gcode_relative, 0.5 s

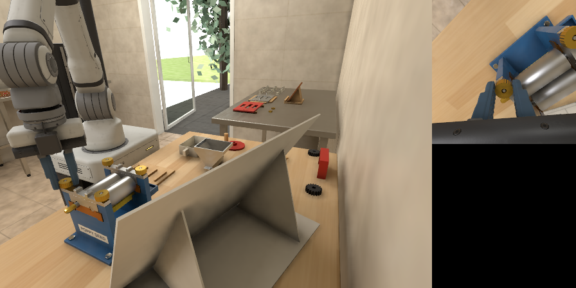R 334 -321 999, 0 0 -100, 60 80 0, 23. Base. Camera 786 -554 1245, -39 83 -39, 91 41 -2

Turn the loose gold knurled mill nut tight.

G91 G1 X0.1 Y0.1 Z-0.1 A0.0 B0.0 C11.8 S38.3
